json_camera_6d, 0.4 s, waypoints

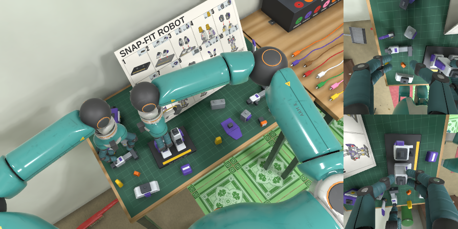R -35 74 891, 12 49 86, 47 73 -48, 22, tips 0 -20 145, 12 19 146, -12 19 147. L -155 110 879, 9 48 87, 90 -41 13, 37, tips 0 28 145, 12 -27 147, -12 -26 147. Base. Camera 898, -12 -47 -88
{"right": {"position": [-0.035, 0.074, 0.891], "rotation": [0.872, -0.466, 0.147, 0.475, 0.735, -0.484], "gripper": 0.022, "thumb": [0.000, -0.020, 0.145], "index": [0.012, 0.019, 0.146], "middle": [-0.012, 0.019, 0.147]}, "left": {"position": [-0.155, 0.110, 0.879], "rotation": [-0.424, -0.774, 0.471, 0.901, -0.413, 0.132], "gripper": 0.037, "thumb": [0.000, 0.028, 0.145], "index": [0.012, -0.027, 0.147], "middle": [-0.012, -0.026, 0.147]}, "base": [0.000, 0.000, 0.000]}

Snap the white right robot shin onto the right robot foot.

{"right": {"position": [-0.035, 0.076, 0.895], "rotation": [0.872, -0.466, 0.148, 0.475, 0.736, -0.483], "gripper": 0.007, "thumb": [0.000, -0.008, 0.141], "index": [0.012, 0.011, 0.144], "middle": [-0.012, 0.009, 0.143]}, "left": {"position": [-0.155, 0.110, 0.878], "rotation": [-0.424, -0.774, 0.471, 0.901, -0.413, 0.132], "gripper": 0.037, "thumb": [0.000, 0.027, 0.145], "index": [0.012, -0.027, 0.146], "middle": [-0.012, -0.026, 0.147]}, "base": [0.000, 0.000, 0.000]}
